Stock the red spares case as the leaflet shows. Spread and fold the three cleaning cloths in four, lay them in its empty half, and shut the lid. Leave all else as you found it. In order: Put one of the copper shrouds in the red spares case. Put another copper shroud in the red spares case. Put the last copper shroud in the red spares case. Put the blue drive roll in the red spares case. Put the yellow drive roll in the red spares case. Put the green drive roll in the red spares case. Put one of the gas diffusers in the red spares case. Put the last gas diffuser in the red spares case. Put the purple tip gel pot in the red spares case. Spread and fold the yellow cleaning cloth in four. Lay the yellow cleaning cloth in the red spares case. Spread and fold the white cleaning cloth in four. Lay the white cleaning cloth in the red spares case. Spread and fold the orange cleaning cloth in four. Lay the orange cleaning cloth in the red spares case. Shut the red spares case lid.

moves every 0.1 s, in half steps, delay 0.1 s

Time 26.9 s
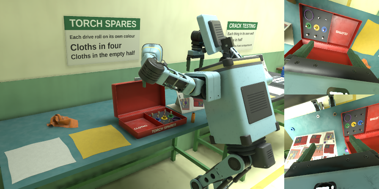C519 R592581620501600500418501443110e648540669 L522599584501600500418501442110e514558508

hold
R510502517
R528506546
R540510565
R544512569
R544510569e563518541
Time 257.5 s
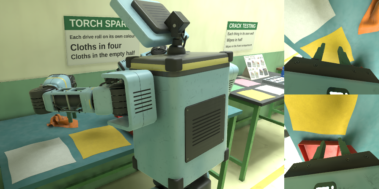C519 R464638559506600506423501564041e529549568 L412636532509600501514497599042e411577454

R485518513502512499500 L498522514500466497500
R485516513502512499500 L498522514500466497500
R485516513502514499500 L499520516500466497500
R483516515502514499500 L499520516498464497500
R485516516503514498500 L499522516498464497500
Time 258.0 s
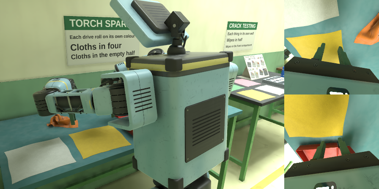C519 R460643563509599507433501574041e525555564 L412642536511599505478498598042e413581457

R486518515503514498500 L499522516500466497500
R485516513502514499500 L498520514500466497500
R485516513502512499500 L498518514500468497500
R491508509502508499500 L500512510499480498500
hold
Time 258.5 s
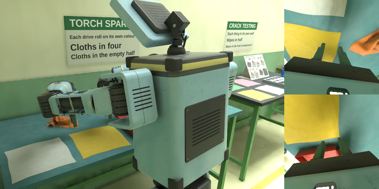C519 R456648567512599507442501582041e520561560 L411648540512599507450500586042e415584460

R500500500501500502500 L500500500
L499500498
R500500500
R498502501 L500504500
R500520503 L501520502
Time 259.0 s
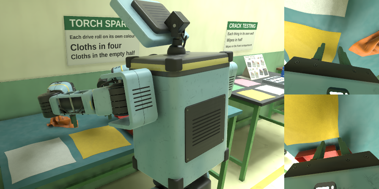C519 R456648567511599508442500582041e520562560 L412648540512599507449500586042e415584461

R500542503e498538497 L501540502
R501552504e497548492 L501548504
R499550506e495542489 L501548504
R499548506e494540485 L502546503503500500500
R501550502e495544486 L503550500
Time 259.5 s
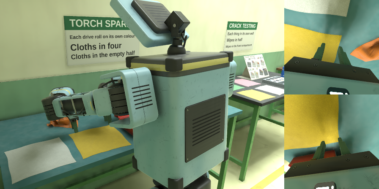C519 R456657568511599508443500582041e519570558 L412657541512599507449500586042e418588463

R500528503e498526494 L500528503
hold
L500500500
hold
hold
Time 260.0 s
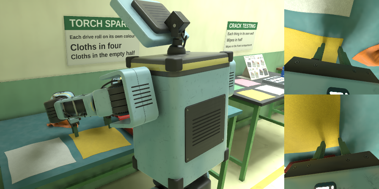C519 R456664568511599508442500582041e519576556 L412663542512599508449499586042e419591464

R500504500 L500504500
R500506500 L500506500
R500506500 L501506502
R500506500 L501506502
R500508500 L503508500
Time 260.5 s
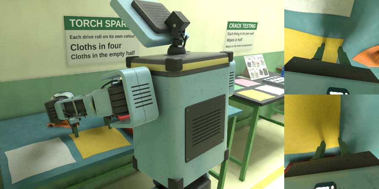C519 R456665569511599508442500582041e519577556 L412664542512599508449499586042e420592464

R501508502 L502508499
R500508503
hold
R501508502
hold
hold
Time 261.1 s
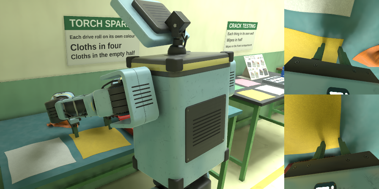C519 R456666569511599508442500582041e519578555 L412664542512599508449499586042e420592464

R501506502502500499490 L500506500500500500490
R500506500502500499490 L500506500500500500490
R498504501500500500490 L500506500500500500490
R498504501500500500490 L500506500500500500490
R500504503500502500490 L500506500500500500490
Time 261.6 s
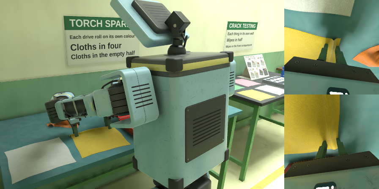C519 R456666569511599508442500582024e518578555 L412664542512599508449499586023e420592464

R500504500500500500490 L499504498500500500490
R500504500500500500490 L499506498500500500492
R502504499502500499494 L499506498500500500493
R502506499502500499494
hold
